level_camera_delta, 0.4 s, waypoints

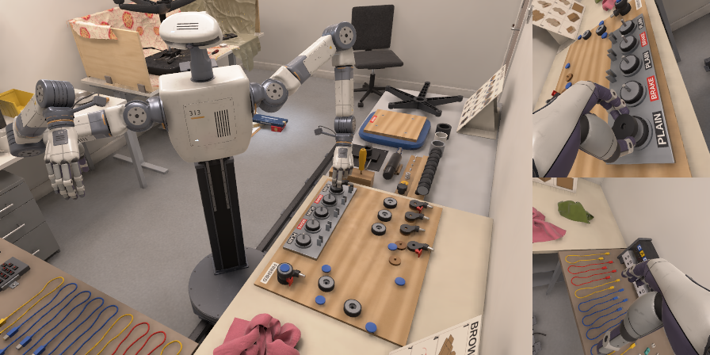R -503 543 788, 0 100 0, 25 0 -97, 96, tips 15 -12 123, 21 106 124, 4 106 125, -13 107 122, -28 104 102. L 231 890 1209, -2 100 -1, 17 2 99, 32, tips 15 -23 124, 24 -70 125, 7 -70 125, -10 -43 56, -22 -42 51. Base. Camera 959, -3 58 81, 100 5 0

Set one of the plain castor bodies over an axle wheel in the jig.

R500500500 L500516501500500500485t501486497i498509498m500506498r500501500l500500500 B500500500
